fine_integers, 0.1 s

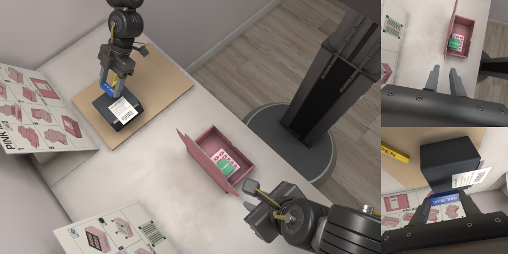R 578 -446 133, 64 7 -76, -8 100 2, 61. L 525 101 226, -1 -42 -91, -100 2 0, 23. Base. Camera 658 107 864, -22 -34 -91, -74 67 -7
57849,-44575,13318,-919,24392,596,6087,52452,10097,22618,19641,-19930,4307,2293,0,0,0

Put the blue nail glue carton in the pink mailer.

54605,-39976,13006,-1463,22183,907,5832,52520,10105,22591,19646,-19924,4296,2293,-28,-1,-3
